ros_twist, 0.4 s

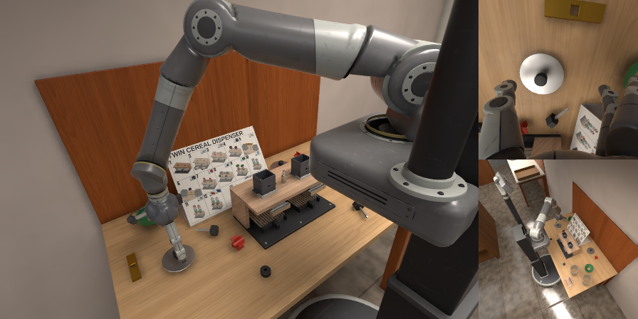R 481 434 74, 4 0 -100, 100 2 4, 152, tips 0 -93 176, 30 124 157, 0 91 178, -30 125 157. Base. Camera -171 524 678, 76 -44 -48, -54 -84 -8

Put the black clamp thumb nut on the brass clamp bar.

twist: {linear: {x: 0.000, y: 0.000, z: 0.000}, angular: {x: 0.00, y: 0.00, z: 0.00}}
gripper: {position: 0.152}
thumb: {thumb_x: 0.000, thumb_y: 0.000, thumb_z: 0.000}
index: {index_x: 0.000, index_y: 0.000, index_z: 0.000}
middle: {middle_x: 0.000, middle_y: 0.000, middle_z: 0.000}
ring: {ring_x: 0.000, ring_y: 0.000, ring_z: 0.000}
cmd_vel: {linear: {x: 0.068, y: 0.000}, angular: {z: 0.000}}
